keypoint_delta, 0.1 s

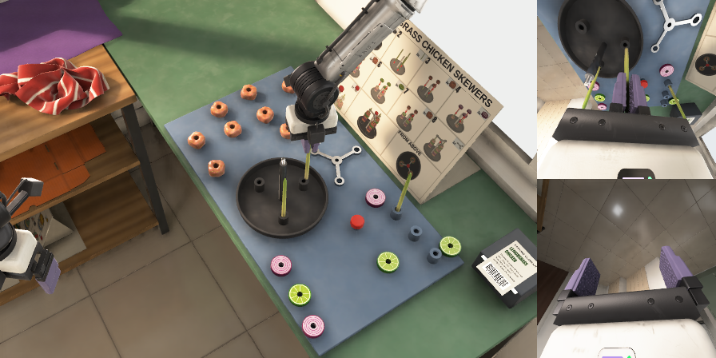R -372 823 371, 0 100 0, 99 0 -13, 94. L 87 1022 764, 1 100 0, 98 0 21, 6. Base. Camera 1219, 0 84 55, 100 0 0

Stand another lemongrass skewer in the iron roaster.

R500500500 L496501502496500499504500501 B500500500
